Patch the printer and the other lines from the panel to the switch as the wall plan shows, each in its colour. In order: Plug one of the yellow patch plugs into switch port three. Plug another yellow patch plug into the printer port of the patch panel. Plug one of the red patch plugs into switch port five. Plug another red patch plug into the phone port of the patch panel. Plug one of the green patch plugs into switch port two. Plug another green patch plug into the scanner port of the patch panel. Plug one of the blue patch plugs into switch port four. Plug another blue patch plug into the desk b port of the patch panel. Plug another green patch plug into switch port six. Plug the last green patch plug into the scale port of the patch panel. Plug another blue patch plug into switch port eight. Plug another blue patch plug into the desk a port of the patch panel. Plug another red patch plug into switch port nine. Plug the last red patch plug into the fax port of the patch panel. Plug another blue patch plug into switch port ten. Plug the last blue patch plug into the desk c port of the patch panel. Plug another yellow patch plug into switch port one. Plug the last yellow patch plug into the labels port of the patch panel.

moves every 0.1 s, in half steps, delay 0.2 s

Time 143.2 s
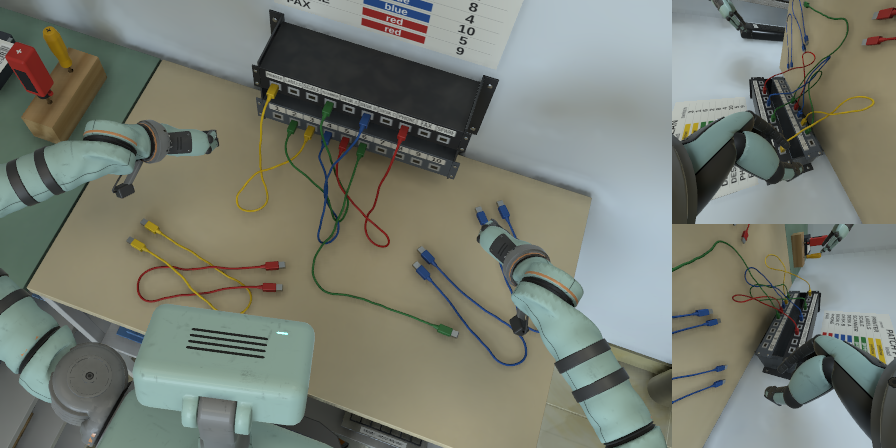C565 R576743358543574552423501564014t513521605i513558606m505537562e606715252 L449744402500574567400500499014t513479605i513442605m505464562e368720339

B500480500
hold
hold
hold
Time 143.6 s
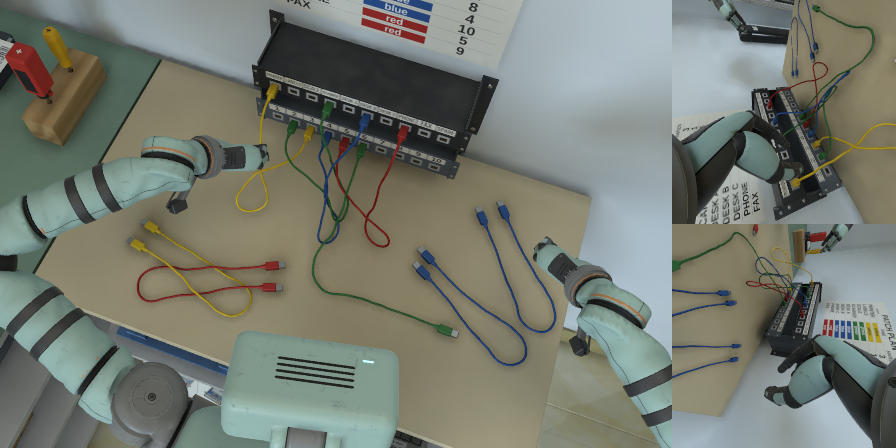C565 R597744351542574552423499564014t513521605i513558606m505537562e621714248 L471743395499574567400499499014t513479605i513442605m505464562e382720333

L508496496500500500500
hold
hold
hold
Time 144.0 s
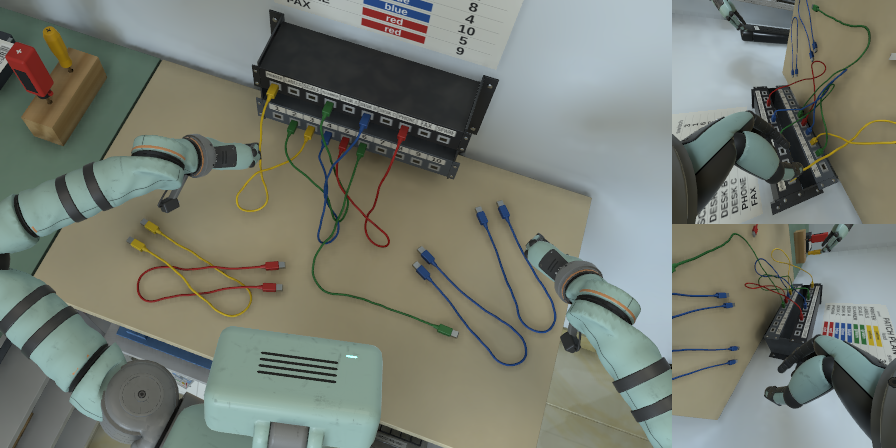C565 R594743352543574552423500564014t513521605i513558606m505537562e621714247 L468744396500575567400500499014t513479605i513442605m505464562e382720334

hold
L500500487501510498500
L513504472501522498500
L529508459503534500500
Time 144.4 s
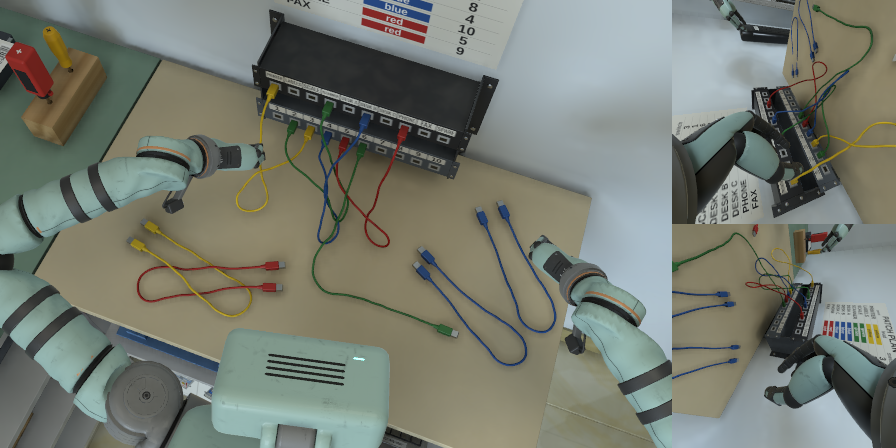C565 R595743352543574552423500564014t513521605i513558606m505537562e621715247 L469743395499574567400500499014t513479605i513442605m505464562e382720334

L542512449503546500500
L556518445501554498500
L568524442501556498500
L580528441501558498500
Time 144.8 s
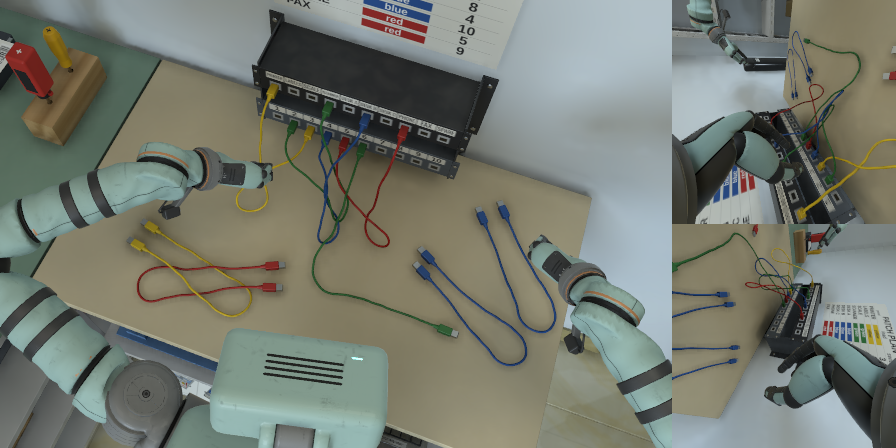C565 R595743352543574552423500564014t513521605i513558606m505537562e621714247 L475746387516573566403500524014t513479605i513442605m505464562e381721333

L589530439503558497500
L593534437503554497500e563540568
L595536438503552497500e576544568
L594536440501552498500e586550566
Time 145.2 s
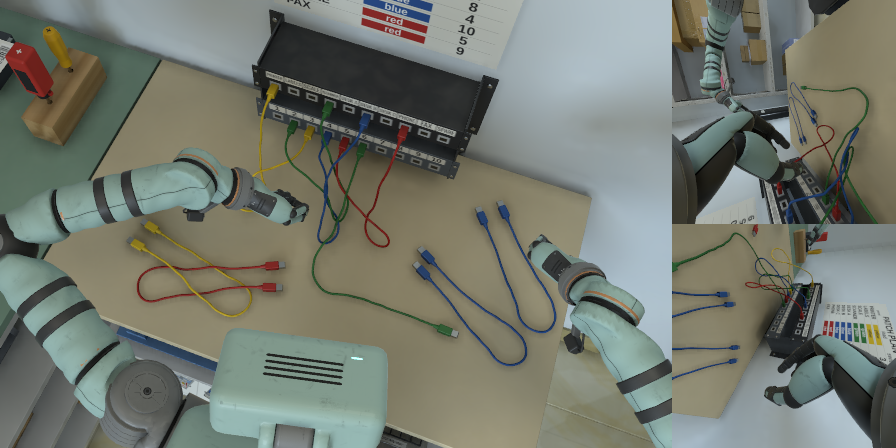C565 R595743352543574552423500564014t513521605i513558606m505537562e621714248 L493752374544572554422500563014t513479605i513442605m505464562e389727344

L594538443501552498500e598554560
L596542444501550496500e606558551
L594544446501550496500e612558541
L593548447503552497500e619560528
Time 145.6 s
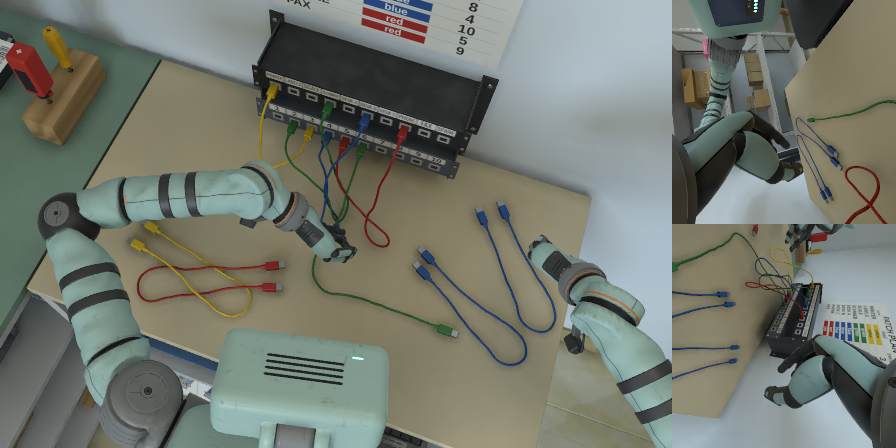C565 R595743352543574552423500564014t513521605i513558606m505537562e621714247 L513760362561571536449500586014t513479605i513442605m505464562e408737358

L590552450501554496500e628558515
L584554455500554497500
L577558460500554497500
L566564467501550496500
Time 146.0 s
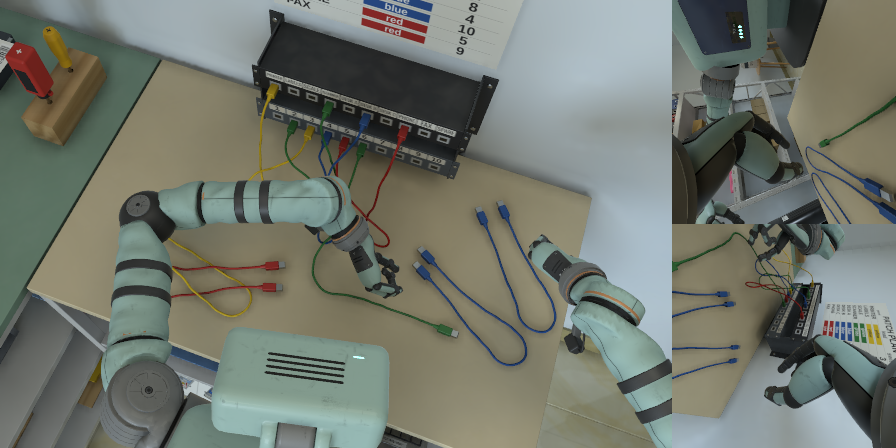C565 R595743352543574552423500564014t513521605i513558606m505537562e621714247 L537773348573569505493500600014t513479605i513442605m505464562e434750365

L553566474503542497500e603558463
L534556481501528498500e575556463
L517540488501514498500e544534474
L505520497
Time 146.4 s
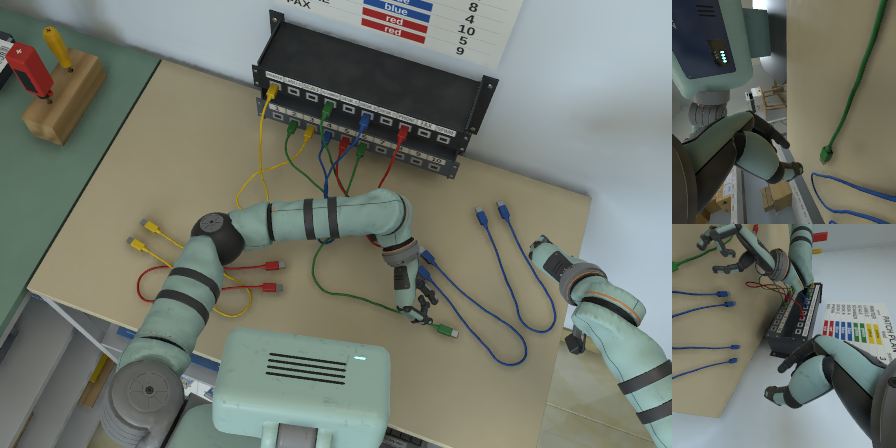C565 R595743352543574552423500564014t513521605i513558606m505537562e621714247 L553787340570567476532500595014t513479605i513442605m505464562e460761360

L498504499502500501500
hold
hold
hold
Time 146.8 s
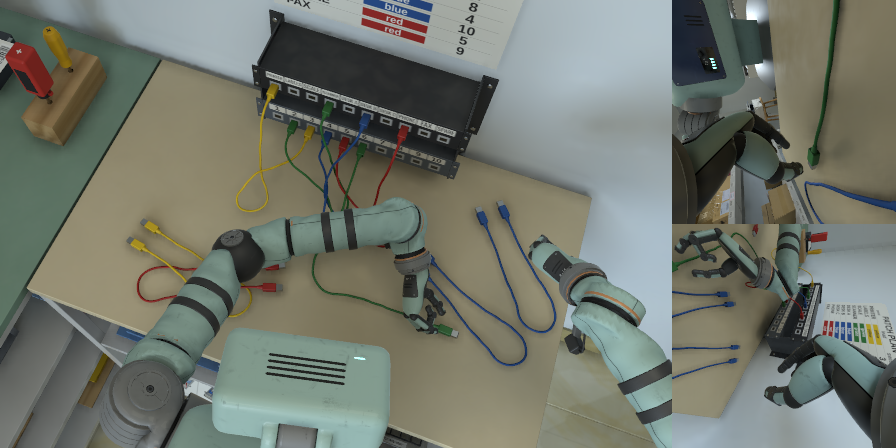C565 R595743352543574552423500564014t513521605i513558606m505537562e621714247 L556793338569567471538500592014t513479605i513442605m505464562e466766356

hold
L496496502
hold
hold
hold
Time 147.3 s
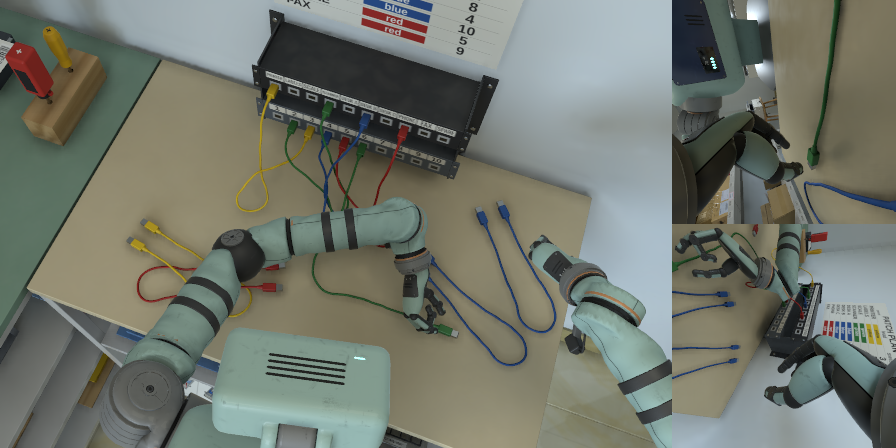C565 R595743352543574552423500564014t513521605i513558606m505537562e621714247 L556793339569567472538500592014t513479605i513442605m505464562e466766356

L504510495
L509522492500498500500
L512526492
L510526490501498498500t500497500i500502500
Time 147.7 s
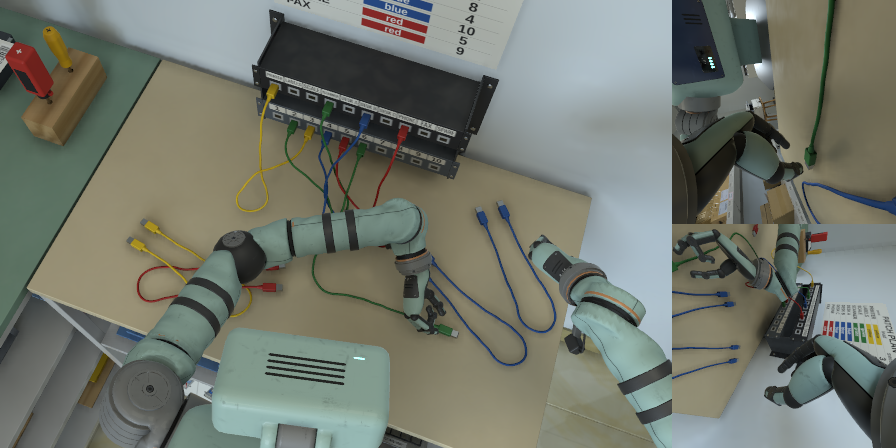C565 R595743352543574552423500564014t513521605i513558606m505537562e621714247 L556795338569567472538500593014t513479605i513442605m505464562e467766356

L505522494t500495500i500505500
L500514497t500495500
L498506499t500495500i500505500
Lt500495500i500505500
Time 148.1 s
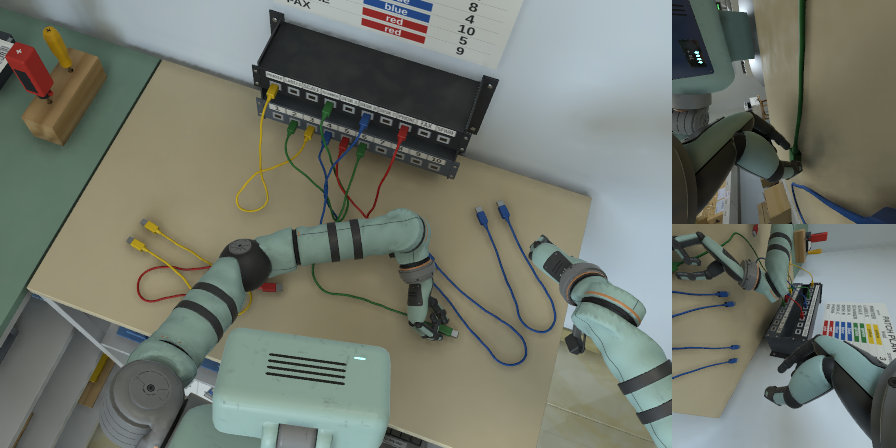C565 R595743352543574552423500564014t513521605i513558606m505537562e621714247 L559800337569567473537500593011t513477605i513443605m505464562e469770354

Lt500495500i501505500
L496492499t500498499i500502499
L490472502t501495498i501505498m500500499
L484448507500498500500t501490497i501509497m500500497
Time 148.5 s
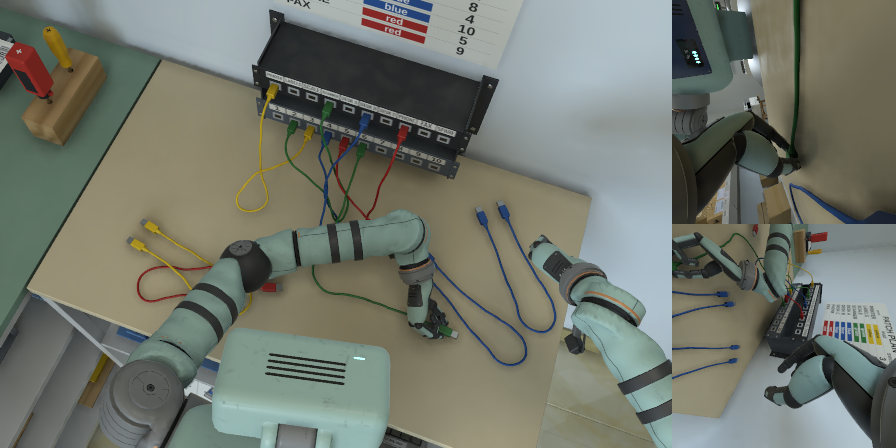C565 R595743352543574552423500564014t513521605i513558606m505537562e621714247 L559801337569567473537500593005t513473605i513448606m505464562e469770353

L469422516500490500500t501491497
L454404527500478500500t501493498i501507498m500500497e438458537
L438406537499466502500t500492497i501508497m500500497e413456537
L426412545499456502500t501491497i502509497
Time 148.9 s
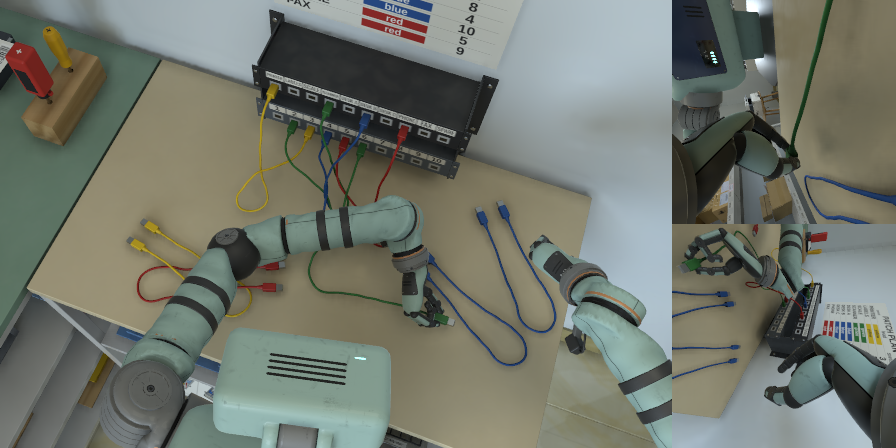C565 R595743352543574552423500564014t513521605i513558606m505537562e621714247 L554788340571567478531499595003t513472604i513449605m505463560e464766357

L421420552499452502500t501489497i502510497m500500497
L417428556499452502500t501488496i502511496
L416436561497454503500m500500497
L417442566497454503500t501489496
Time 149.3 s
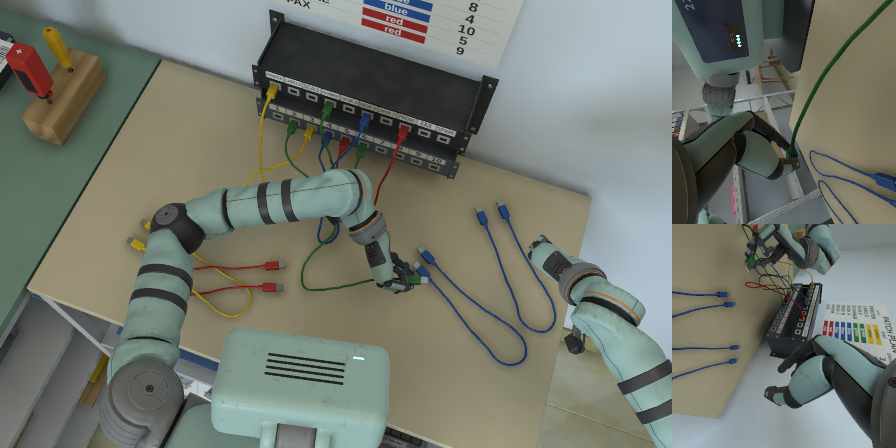C565 R595743352543574552423500564014t513521605i513558606m505537562e621714247 L538770352573568503497500600003t513471604i514449605m505463557e441757364

L417448569499454502500m500500498e408456486
L417454572499456502500
L421458577499454502500
L422462581499452504500m500499499
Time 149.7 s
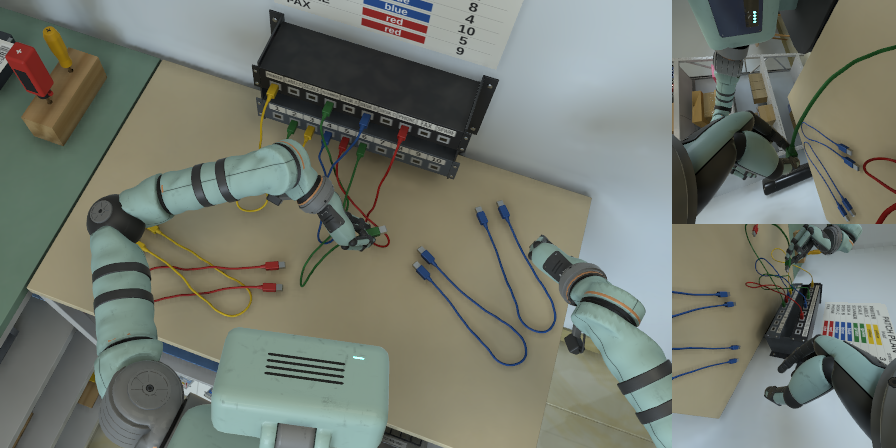C565 R595743352543574552423500564014t513521605i513558606m505537562e621715247 L520758368567569528461500592003t513471604i514449605m505463554e419747362

L427468585499452504500
L432474592499450502500t501490497i501509497m500499499
L441482597499446502500t501489497i501511497e473472483
L451492600499446502500
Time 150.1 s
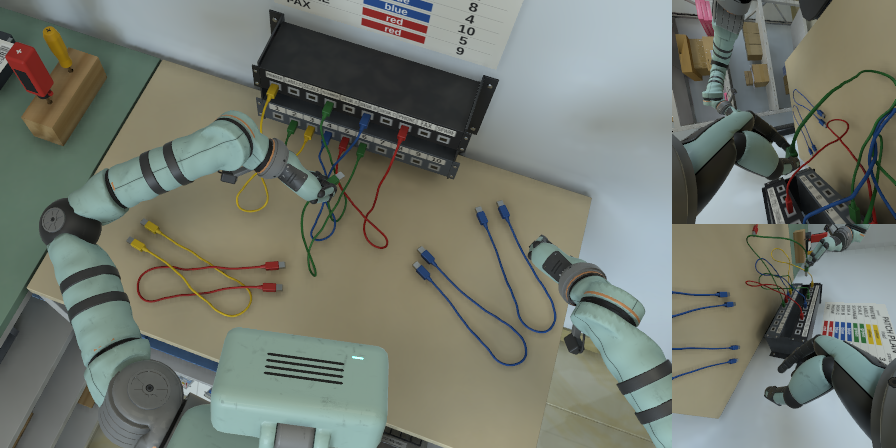C565 R595743352543574552423500564014t513521605i513558606m505537562e621715247 L504752385553571546434500575003t513471604i514449605m505462553e404740356

L468502601499452502500i502511496
L485512597499462502500
L497516576500476503500
L502512551502488501500
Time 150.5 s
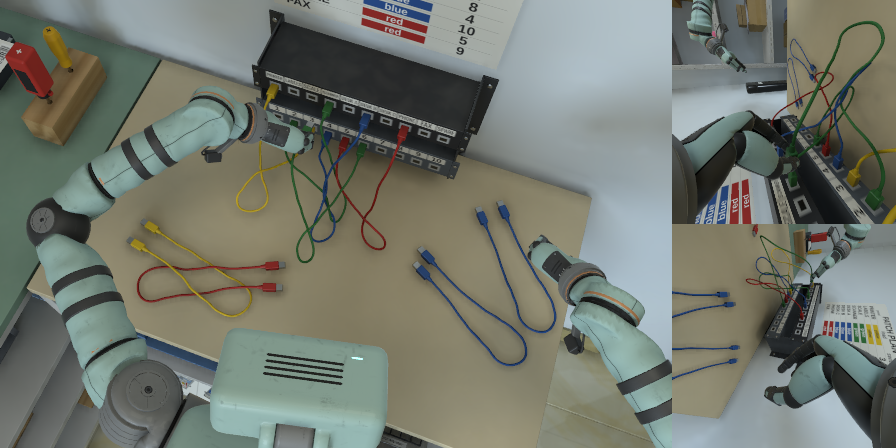C565 R595743352543574552423500564014t513521605i513558606m505537562e621715247 L493751411529573562409501541004t513471604i513449605m505462553e401736355

L501506524
L502500504503498500500
Lt501491497i501509497
Lt501495498i500505498
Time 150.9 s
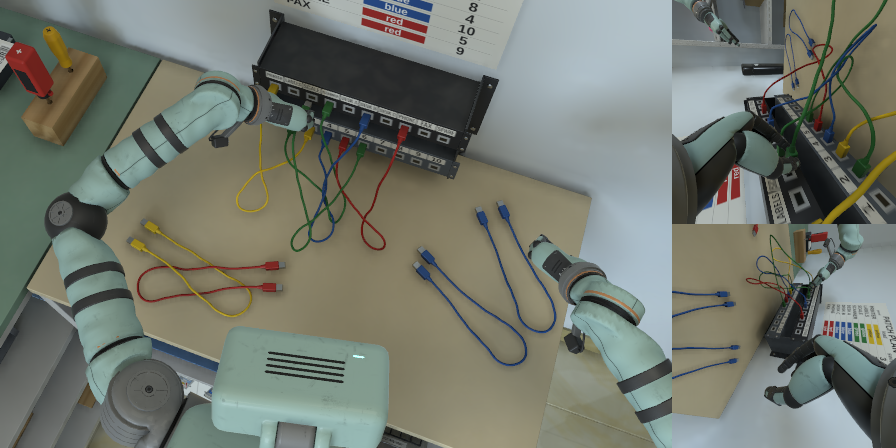C565 R595743352543574552423500564014t513521605i513558606m505537562e621715247 L492753421523573564406501534004t513471604i514449605m505462553e406737357

L500498497t501496499i500504499m500500501
Lm500501502
L500498497
L501498496
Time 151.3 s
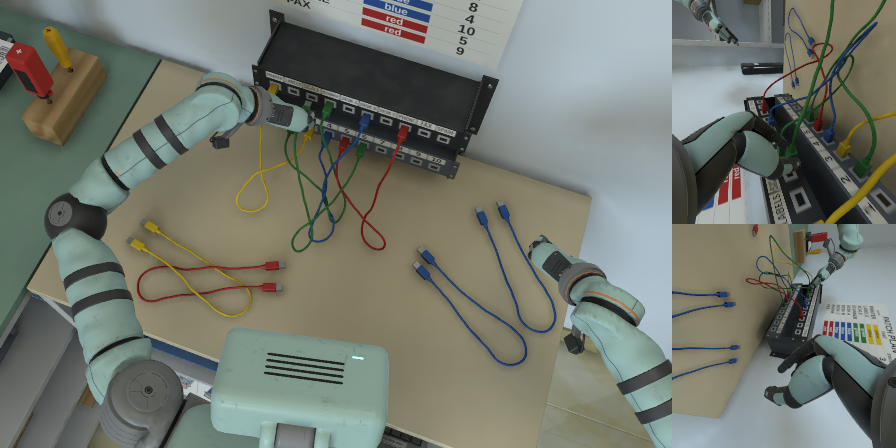C565 R595743352543574552423500564014t513521605i513558606m505537562e621715247 L492753421523573565406500533005t513472604i513448605m505462553e406737357

hold
hold
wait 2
L499496504496504502500
L500494510493508502500
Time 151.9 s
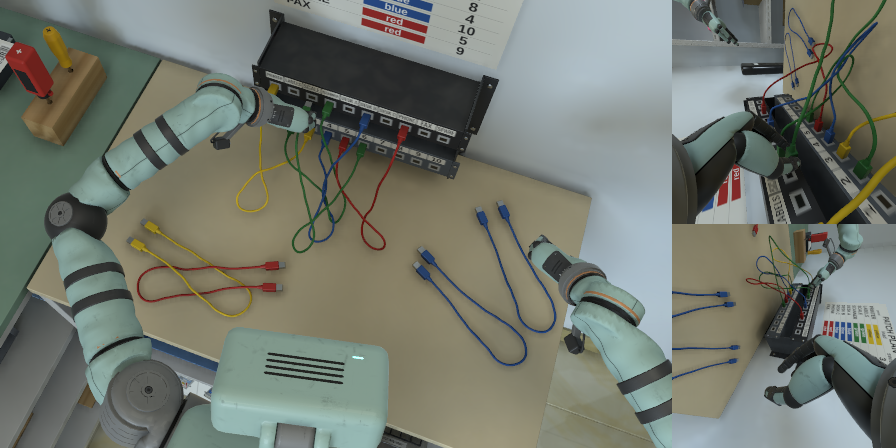C565 R595743352543574552423500564014t513521605i513558606m505537562e621715247 L493753421523573565406500533004t514472604i513448605m505463555e406737358

L501494508494506501500
L503496505
L502496504t499496499i501506499m500500501
L501496506
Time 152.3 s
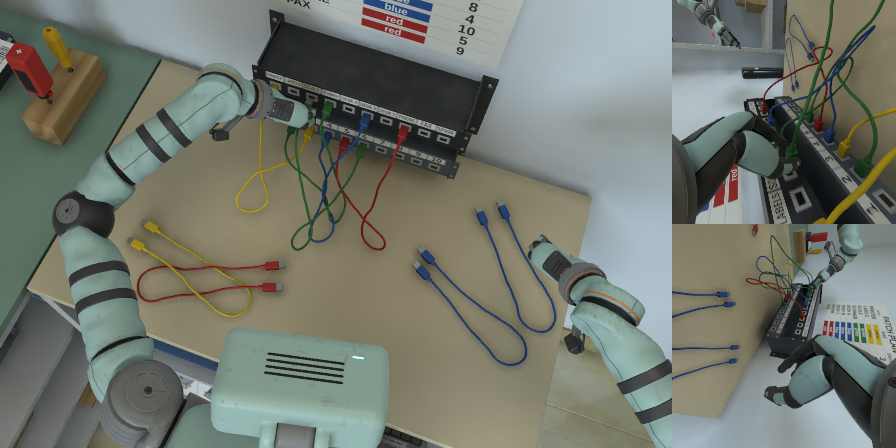C565 R595743352543574552423500564014t513521605i513558606m505537562e621715247 L493753423525575561407501537004t514472604i513448605m505463555e409737359

L502496507
L502496507
hold
Lt499494498i501506498
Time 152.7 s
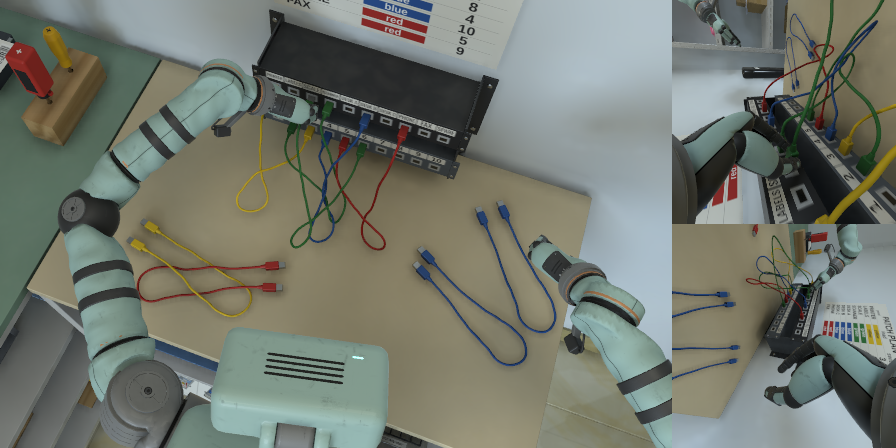C565 R595743352543574552423500564014t513521605i513558606m505537562e621715247 L494753424525575561407501537004t513472604i513448606m505463555e411738360

Lt499493498i501507497m500499499
Lt499492497i501509497m500499498
Lt500488496i502512496
Lt501479491i503521491
L500498503t502471486i505528485
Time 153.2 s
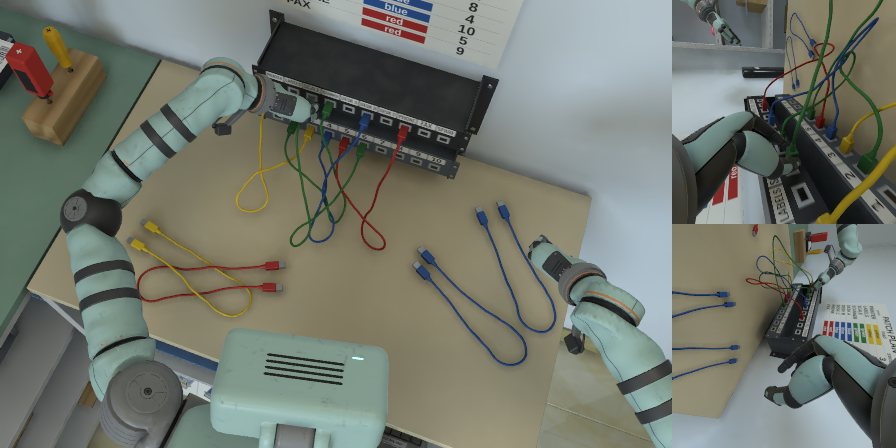C565 R595743352543574552423500564014t513521605i513558606m505537562e621715247 L494753425525575561407501537004t513472604i513449605m505462554e412738360

L500498503
L500498503t502471486i502528485
L501498506
L501500508m500500499
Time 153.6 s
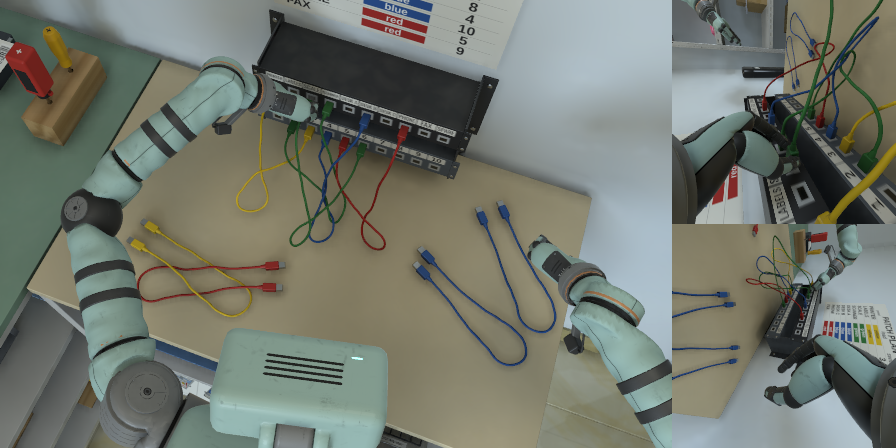C565 R595743352543574552423500564014t513521605i513558606m505537562e621715247 L494753425525575561407501537002t514471604i515450605m505462553e412738360

L500500510
L500498513
L500498516
L502500520t502473486i505527485
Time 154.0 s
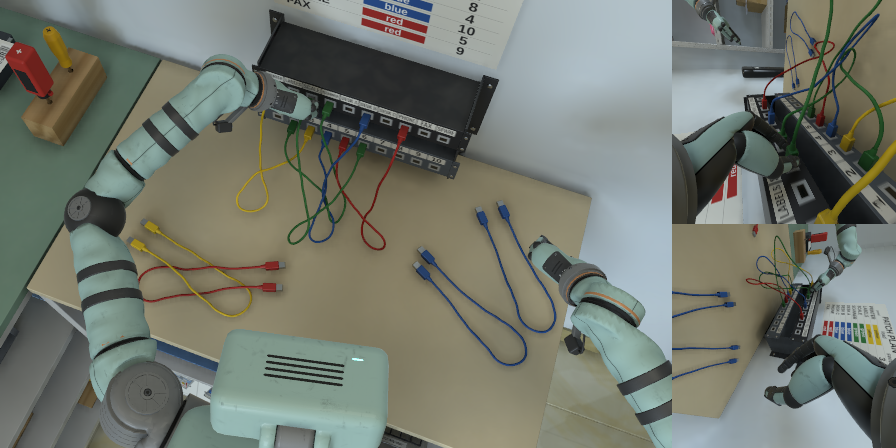C565 R595743351543574552423500564014t513521605i513558606m505537562e621715247 L494753426525575561407501537002t514470604i514449605m505462553e413738360

L503502521
L503502521
hold
hold
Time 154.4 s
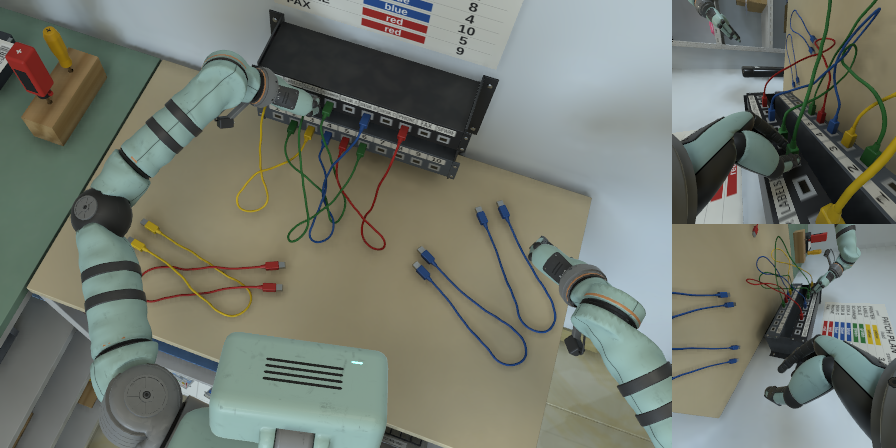C565 R595743351543574552423500564014t513521605i513558606m505537562e621715248 L495753428525575561407501537002t517469603i514449605m505462553e416738361

hold
hold
R493502496500490500500 L502500507t499486494i502516494
R482508490501478498500 L502500501t499500500i500501500
R472518493501462498500 L501500498t500501500i500499500
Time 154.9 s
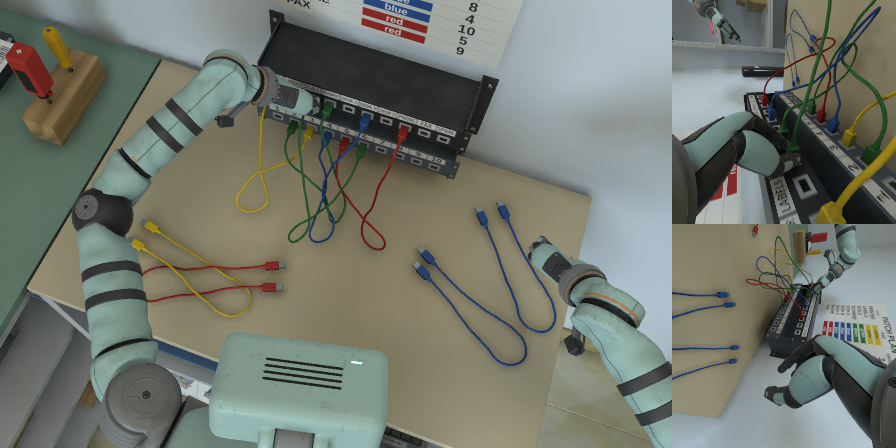C565 R595743351543574552423500564014t513521605i513558606m505537562e621715248 L495753428525575561407501538001t517469603i514448605m505462553e416738362

R463526498501450498500 L499500494t500501500i500498500
R454534509504446498500 L496500489t500501500i500498500
R446542518506444499500 L493494484t500501500i500497500
R441550524504442501500 L491482477t500503499i500496500e485486493
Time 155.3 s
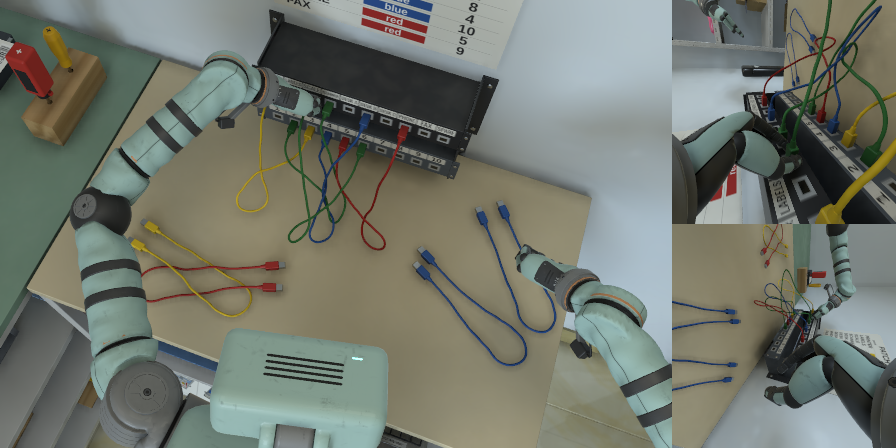C565 R588747351528573562409501541014t513521605i513558606m505537562e621716247 L495753428525575561407501537005t517472604i514447605m505462553e415738361

R439558530504440501500 L490472471i500498500
R439566536506442499500 L487468471t500501500i501500500
R441572540506442499500e497574598 L488472474t499503501i500501500m500501504
R447578539504442501500e490602600 L488482474503494500500t497503501i499500500m500500505
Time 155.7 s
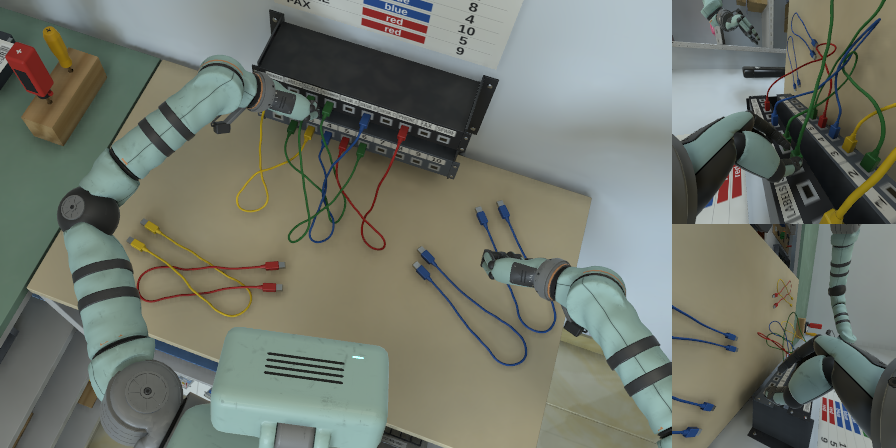C565 R575759357498571571400500498014t513521605i513558606m505537562e623721260 L493750423525575561407501537009t517474603i514443605m505462553e411735359

R455582536504444501500e477612597 L485492472504488498500t497503501i499499500m500500505
R464582528504450501500e467608581 L470492457503482500500t497503501m500500505
R471580520504460501500e460600568 L453490441502478501500m500500502
R480566512503474500500e465578546 L439488429500476500500t499501500m500500502
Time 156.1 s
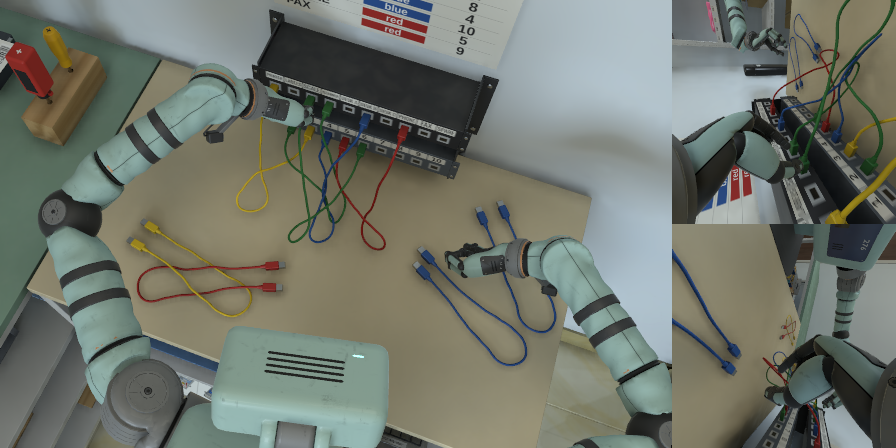C565 R564774365470569566409500459014t513521605i513558606m505537562e620741281 L491747419523574563406500533011t515477604i513444605m505463556e404733356

R491548505501486498500e473554527 L432488428498474499500m500500502
R497524500 L436490437497476500500
L445490447496478502500
R501498498500500500500 L460492464497482500500m500500501
